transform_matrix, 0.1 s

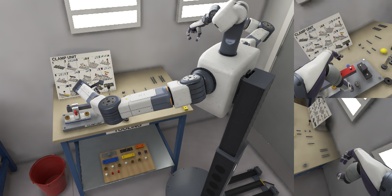R 450 -401 386, 0 -1 -100, 99 17 0, 36, tips 15 21 124, 24 72 125, 6 72 125, -10 40 66, -22 39 59. L 647 302 157, -14 -28 -95, -83 56 -5, 96, tips 16 10 123, 23 -106 124, 6 -104 125, -10 -40 66, -22 -39 60. Base. Camera -261 879 1015, 51 -58 -63, -74 -67 2
right matrix: -0.171 0.985 0.003 0.450 0.985 0.171 -0.007 -0.401 -0.007 0.002 -1.000 0.386; gripper: 0.036; thumb: 0.015 0.021 0.124; index: 0.024 0.072 0.125; middle: 0.006 0.072 0.125; ring: -0.010 0.040 0.066; little: -0.022 0.039 0.059
left matrix: -0.545 -0.827 -0.136 0.647 -0.781 0.560 -0.278 0.302 0.306 -0.046 -0.951 0.157; gripper: 0.096; thumb: 0.016 0.010 0.123; index: 0.023 -0.106 0.124; middle: 0.006 -0.104 0.125; ring: -0.010 -0.040 0.066; little: -0.022 -0.039 0.060
base: 0.000 0.000 0.000

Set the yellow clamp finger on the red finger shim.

right middle: 0.007 0.072 0.125; little: -0.021 0.039 0.059
left thumb: 0.016 0.012 0.123; middle: 0.006 -0.106 0.125; ring: -0.010 -0.040 0.065; little: -0.021 -0.039 0.059
